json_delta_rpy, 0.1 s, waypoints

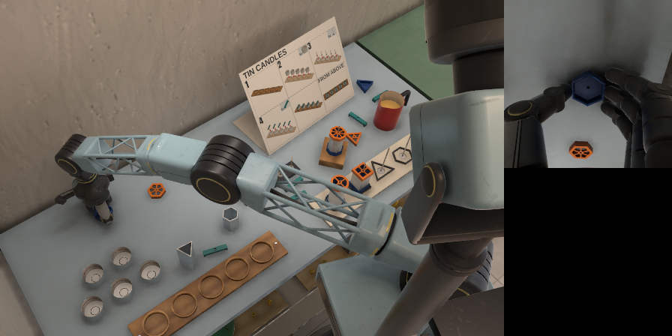R 621 737 27, 0 0 -100, 96 29 0, 48, tips 0 -36 176, 30 34 178, 0 35 179, -30 33 178. Base. Camera -252 494 1349, 56 -14 -81, -25 -97 0

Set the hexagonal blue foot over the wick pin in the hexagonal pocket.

{"arm": {"position": {"x": 0.3, "y": 0.5, "z": 0.5}, "grip": 0.21, "thumb": {"thumb_x": 0.0, "thumb_y": 3.2, "thumb_z": -0.8}, "index": {"index_x": 0.0, "index_y": -0.3, "index_z": 0.0}, "middle": {"middle_x": 0.0, "middle_y": -4.1, "middle_z": -1.0}, "ring": {"ring_x": 0.0, "ring_y": -0.3, "ring_z": 0.0}}, "base": {"forward": 0.1, "left": 0.0, "turn_left": 0.0}}
